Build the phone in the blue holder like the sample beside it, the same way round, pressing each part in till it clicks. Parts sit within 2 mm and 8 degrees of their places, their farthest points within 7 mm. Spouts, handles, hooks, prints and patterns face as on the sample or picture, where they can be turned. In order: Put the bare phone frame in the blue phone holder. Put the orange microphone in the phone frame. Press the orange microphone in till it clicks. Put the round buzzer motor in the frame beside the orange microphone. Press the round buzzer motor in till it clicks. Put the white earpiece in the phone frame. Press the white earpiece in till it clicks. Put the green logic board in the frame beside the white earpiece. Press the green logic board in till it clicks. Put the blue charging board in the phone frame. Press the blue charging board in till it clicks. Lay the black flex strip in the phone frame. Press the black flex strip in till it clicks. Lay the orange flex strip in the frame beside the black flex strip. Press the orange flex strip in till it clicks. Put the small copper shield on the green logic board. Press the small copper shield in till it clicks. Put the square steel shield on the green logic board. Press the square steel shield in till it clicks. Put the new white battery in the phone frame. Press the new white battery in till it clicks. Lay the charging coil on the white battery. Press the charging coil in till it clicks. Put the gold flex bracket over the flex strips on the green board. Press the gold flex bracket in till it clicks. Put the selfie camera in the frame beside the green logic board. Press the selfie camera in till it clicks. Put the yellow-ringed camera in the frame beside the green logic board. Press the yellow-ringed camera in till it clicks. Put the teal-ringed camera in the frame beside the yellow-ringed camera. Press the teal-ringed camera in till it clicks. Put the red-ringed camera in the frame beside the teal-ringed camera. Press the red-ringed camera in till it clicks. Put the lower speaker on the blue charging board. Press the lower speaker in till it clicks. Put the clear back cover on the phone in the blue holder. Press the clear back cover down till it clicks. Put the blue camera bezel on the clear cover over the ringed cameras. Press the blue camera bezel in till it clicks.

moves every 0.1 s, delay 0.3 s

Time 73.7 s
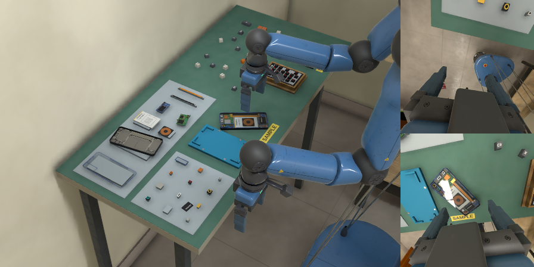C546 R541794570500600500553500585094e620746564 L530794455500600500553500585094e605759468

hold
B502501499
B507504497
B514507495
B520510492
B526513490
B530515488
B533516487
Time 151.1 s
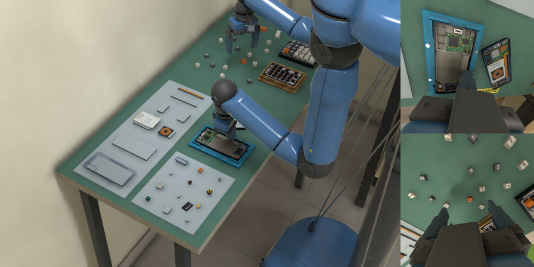C546 R538798646500600499592500538094e599749595 L523806542513597521553475581000e573763476

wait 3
L500500500498500501513
L501500500495500503500
L501500501492500505500
L501501502490500506500
L501502501490500506500
L501503501491500506500
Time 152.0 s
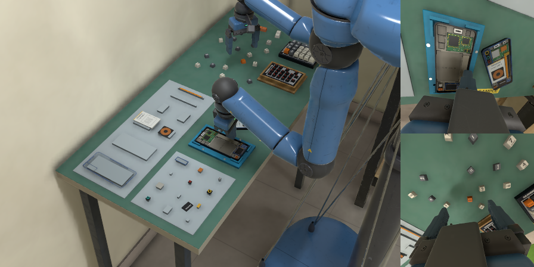C546 R538797646500600499592500538094e599749595 L523806542511598517554479582000e573763477

L500503501494500504500
L500502500497500502500
L500503499
L500504500
hold
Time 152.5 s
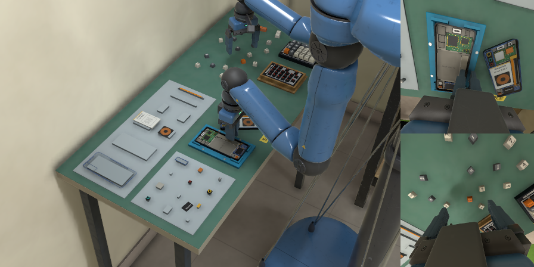C546 R538798646500600499592500538094e599749595 L523807542500600501555499584013e570763479

L500501500500500500500
L501500500500500500497
hold
hold
L500500500
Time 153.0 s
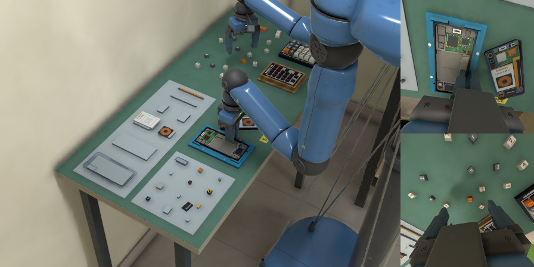C546 R538798646500600499592500538094e599749595 L523809542500600500555500584013e570763479

hold
L500500500500500500497
hold
L500500500500500500497
hold
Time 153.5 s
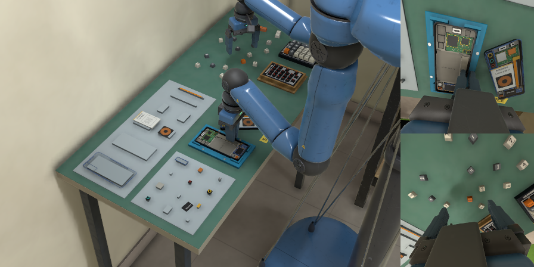C546 R538798646500600499592500538094e599749595 L523809542500600500555500584010e571763479

hold
hold
L501500501
L501500501500500500507
hold
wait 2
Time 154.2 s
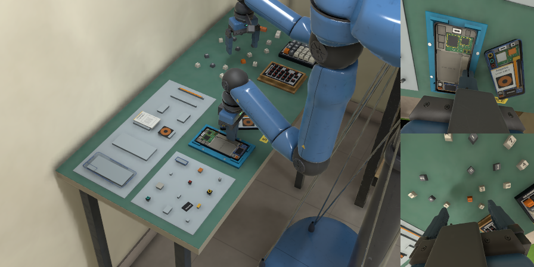C546 R538798646500600499592500538094e599749595 L523809542500600500555500584002e570763479

hold
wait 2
L501500501501500499500
L501501501503500498500
L501500501505500497500
L501500501506500496500
